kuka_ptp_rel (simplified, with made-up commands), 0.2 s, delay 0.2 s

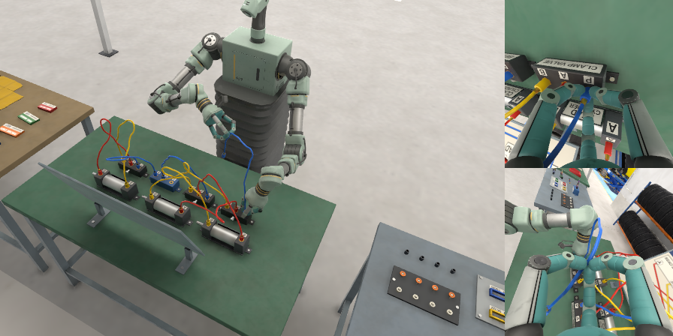R joints 55 23 -53 125 -146 67 -90, 461 102 331, 35 87 -34, 93 -37 0, 2, tips 0 -12 132, 7 5 133, -5 4 132. L joints 35 18 -5 83 85 -130 -4, 573 249 54, 19 -31 -93, -46 81 -36, 9, tips 0 9 143, 11 -8 146, -11 -8 146. Torso joints 437. Base. Camera 1389 613 1234, -64 -28 -71, -45 89 6

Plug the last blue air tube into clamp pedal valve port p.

R: PTP_REL {A1 -1.11, A2 -1.43, A3 -1.84, A4 -3.99, A5 4.19, A6 -4.04, A7 -4.61}
R: GRIP(0.0)
L: PTP_REL {A1 0.33, A2 0.61, A3 -0.53, A4 1.43, A5 2.15, A6 -1.77, A7 2.47}
L: GRIP(2.1)
L: SET_thumb({thumb_x 0.0, thumb_y 16.1, thumb_z 9.1})
L: SET_index({index_x 25.9, index_y -16.0, index_z 18.1})
L: SET_middle({middle_x -26.2, middle_y -16.1, middle_z 19.1})
